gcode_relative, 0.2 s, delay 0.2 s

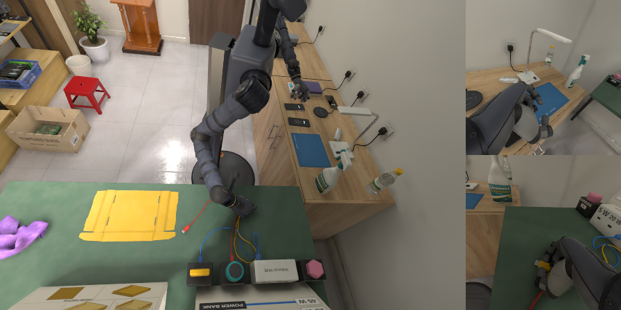R 174 -451 -4, 13 43 -89, 96 -28 1, 4, tips 19 33 106, 19 59 108, 6 43 71, -10 40 63, -21 40 56. L 327 180 160, -9 -76 -64, -99 11 0, 13, tips 18 -27 106, 17 -67 108, 6 -44 74, -10 -40 66, -21 -39 60. Base. Camera 86 -864 917, -3 59 -81, 96 23 13

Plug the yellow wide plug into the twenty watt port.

T1 G91 G1 X0.3 Y0.1 Z1.9 A0.0 B0.0 C0.0 S0.0
T1 M100 (index) 1.0 -0.3 -0.5
T1 M100 (middle) 0.0 0.1 -1.9
T1 M100 (ring) 0.1 -0.1 -1.9
T1 M100 (little) -0.6 -0.1 -1.7
T2 G91 G1 X0.0 Y0.0 Z0.0 A0.0 B0.0 C0.0 S13.1
